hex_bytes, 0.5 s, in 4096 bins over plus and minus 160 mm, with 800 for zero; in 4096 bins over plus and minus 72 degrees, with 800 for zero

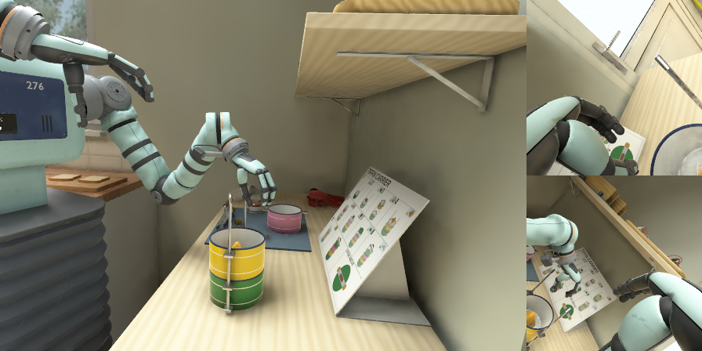R -222 -8 450, 38 91 19, 81 -42 40, 81, tips 13 -10 103, 20 89 104, 5 90 105. L -5 179 626, 18 98 -10, -79 20 58, 30, tips 13 -18 105, 20 -61 105, 5 -61 106. Base. Camera 1259, 1 19 98, 100 -4 0

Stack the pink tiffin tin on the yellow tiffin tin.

80780480180080080000080080080080080080080080080032B82A8718E676E61BB458017F18007FA8287FA80081E7FA800800800
